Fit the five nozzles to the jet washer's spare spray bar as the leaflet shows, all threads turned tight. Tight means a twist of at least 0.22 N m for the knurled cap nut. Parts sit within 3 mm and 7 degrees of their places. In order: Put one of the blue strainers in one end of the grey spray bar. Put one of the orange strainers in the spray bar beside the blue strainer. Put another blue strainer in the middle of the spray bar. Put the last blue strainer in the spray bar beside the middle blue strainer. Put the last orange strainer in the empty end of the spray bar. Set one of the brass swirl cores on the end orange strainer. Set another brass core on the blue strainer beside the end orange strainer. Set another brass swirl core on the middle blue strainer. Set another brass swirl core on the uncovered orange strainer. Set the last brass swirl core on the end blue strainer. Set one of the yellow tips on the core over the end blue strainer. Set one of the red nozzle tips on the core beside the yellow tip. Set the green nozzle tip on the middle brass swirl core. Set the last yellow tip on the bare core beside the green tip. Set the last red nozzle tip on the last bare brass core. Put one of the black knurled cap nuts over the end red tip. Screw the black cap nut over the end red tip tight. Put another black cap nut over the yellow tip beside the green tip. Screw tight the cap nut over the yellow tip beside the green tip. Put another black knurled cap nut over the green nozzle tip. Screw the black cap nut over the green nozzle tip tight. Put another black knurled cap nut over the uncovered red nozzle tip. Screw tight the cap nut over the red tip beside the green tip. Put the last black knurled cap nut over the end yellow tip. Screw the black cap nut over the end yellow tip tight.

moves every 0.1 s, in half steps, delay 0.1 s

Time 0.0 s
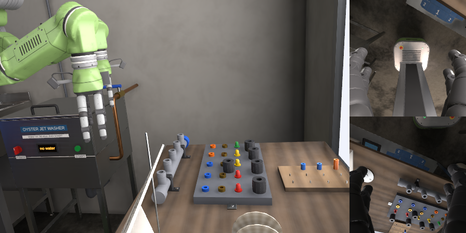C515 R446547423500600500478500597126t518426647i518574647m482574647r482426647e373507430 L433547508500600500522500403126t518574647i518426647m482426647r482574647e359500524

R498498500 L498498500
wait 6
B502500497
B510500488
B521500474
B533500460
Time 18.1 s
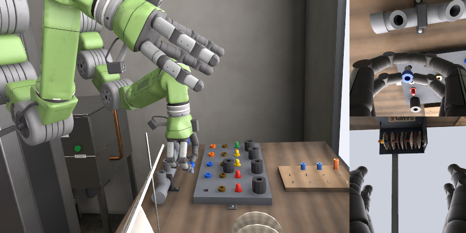C515 R511508357580557483521500598126t518426647i518574647m482574647r482426647e425533400 L494581431501600499536500593000t518509630i518496630m482484630r482516630e446539489

L415488518
L431498516
L452504510
L471506507
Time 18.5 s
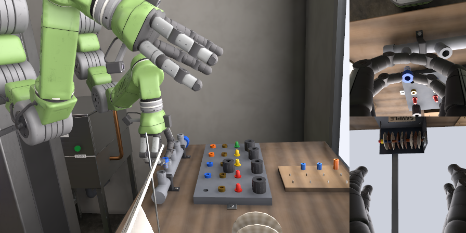C515 R511508357580557483521500598126t518426647i518574647m482574647r482426647e425533400 L479580434501600500536500593000t518509630i518496630m482484630r482516630e438541495

L486504503
hold
hold
hold
hold
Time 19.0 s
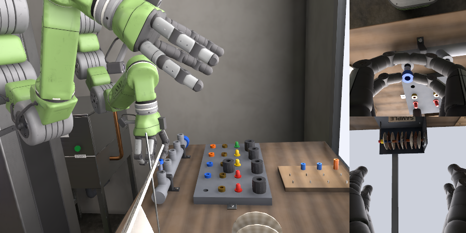C515 R511508357580557483521500598126t518426647i518574647m482574647r482426647e425533400 L478580434500600500536500593000t518509630i518496630m482484630r482516630e437542495

hold
L499502503
L499504503
L499506503i500502499
L499506503
L497508503
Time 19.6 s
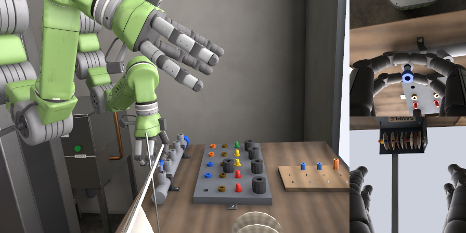C515 R511508357580557483521500598126t518426647i518574647m482574647r482426647e425533400 L478582434500600500536500593000t518509630i518496630m482484630r482516630e437542495

L497508503t500498500
L499512503
L498514501
L498516501
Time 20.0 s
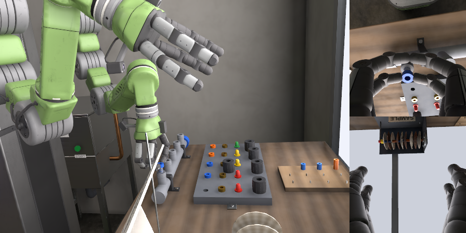C515 R511508357580557483521500598126t518426647i518574647m482574647r482426647e425533400 L478584434500600500536500593000t518509630i518496630m482484630r482516630e437544496

L499514503
L499510503
L499506503
Lt500499499
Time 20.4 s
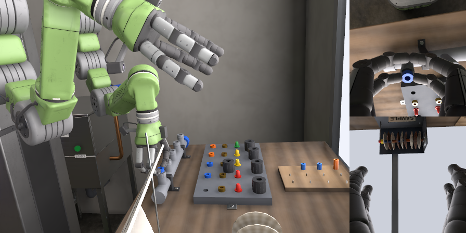C515 R511508357580557483521500598126t518426647i518574647m482574647r482426647e425533400 L478587434500600500536500593000t518509630i518496630m482484630r482516630e436545496

hold
hold
Lt500501499i500500499m500501499r500499499
Lt500508502i500490500m500496500r500504500
Lt500516501i500480500m500490500r500510500
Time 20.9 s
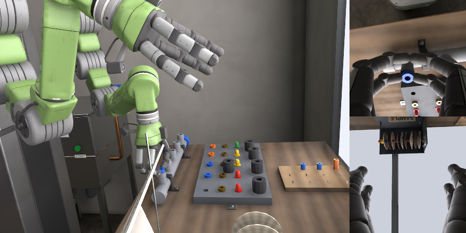C515 R511509357580557483521500598126t518426647i518574647m482574647r482426647e425533400 L478587434500600500536500593002t518511630i518494630m482483630r482517630e436545496

Lt500516501i500479501m500489501r500511501
Lt500511499
Lr500504500
L499496503i500497500m500498500
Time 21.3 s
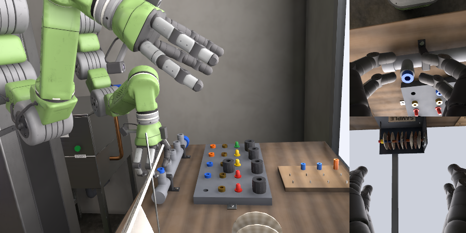C515 R511508357580557483521500598126t518426647i518574647m482574647r482426647e425533400 L478587434500600500536500593038t518528631i518474631m482473631r482527631e436545496

L499492503
L499484503
L500476504
L511480517
